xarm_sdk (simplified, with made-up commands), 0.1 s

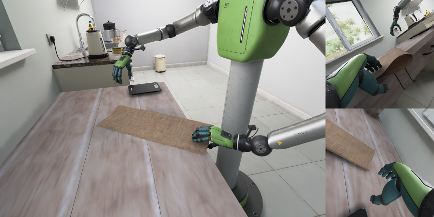R 553 -344 141, 0 1 -100, 82 58 0, 66, tips 15 6 124, 21 87 125, 4 88 125, -12 88 122, -28 90 109. L 348 169 -8, 44 -57 -69, -52 47 -71, 53, tips 15 -13 124, 21 -81 125, 4 -81 125, -12 -81 122, -27 -82 111. Camera 705 669 472, -31 -83 -47, -93 37 -4
right.set_servo_cartesian([553.5, -344.5, 140.5, 179.9, -0.3, 125.3])
right.set_gripper_position(588)
right.move_thumb(15.0, 6.1, 124.2)
right.move_index(20.7, 87.1, 125.3)
right.move_middle(4.3, 88.0, 125.2)
right.move_ring(-12.5, 87.9, 121.7)
right.move_little(-27.6, 89.7, 109.0)
left.set_servo_cartesian([348.4, 169.3, -8.3, -134.2, -5.6, -137.4])
left.set_gripper_position(467)
left.move_thumb(15.4, -13.1, 124.3)
left.move_index(21.2, -80.9, 125.4)
left.move_middle(3.9, -80.9, 125.3)
left.move_ring(-12.3, -81.3, 121.5)
left.move_little(-26.6, -82.2, 111.0)

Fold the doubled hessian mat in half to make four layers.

right.set_servo_cartesian([553.5, -344.4, 140.4, 179.9, -0.3, 125.3])
right.set_gripper_position(589)
right.move_thumb(15.4, 5.9, 124.1)
right.move_index(21.1, 87.8, 125.5)
right.move_middle(4.3, 87.8, 125.2)
right.move_ring(-12.4, 87.0, 122.0)
right.move_little(-27.5, 90.0, 109.3)
left.set_servo_cartesian([349.0, 170.0, -6.0, -134.2, -5.6, -137.4])
left.set_gripper_position(402)
left.move_thumb(15.4, -17.1, 124.3)
left.move_index(21.2, -75.9, 125.4)
left.move_middle(3.9, -75.9, 125.3)
left.move_ring(-12.3, -76.3, 121.5)
left.move_little(-27.6, -88.8, 109.0)
